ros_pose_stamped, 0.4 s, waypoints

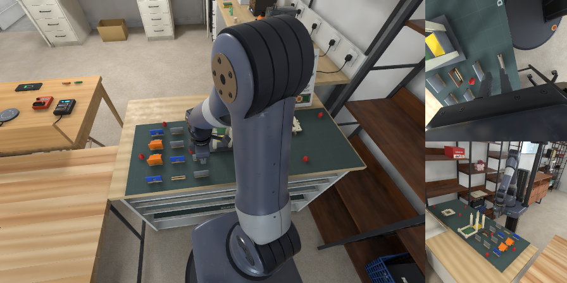R 393 85 126, 0 -1 -100, -99 11 0, 18. Base. Camera 13 137 747, 58 -14 -80, -23 -97 0
pose: {position: {x: 0.3925, y: 0.0849, z: 0.1264}, orientation: {x: 0.666, y: -0.746, z: 0.001, w: 0.003}}
gripper: {position: 0.0183}
base: {forward: 0.0000, left: 0.0000, turn_left: 0.000}

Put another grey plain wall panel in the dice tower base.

pose: {position: {x: 0.3772, y: 0.0993, z: 0.0889}, orientation: {x: 0.670, y: -0.743, z: -0.004, w: 0.002}}
base: {forward: 0.0000, left: 0.0002, turn_left: 0.000}
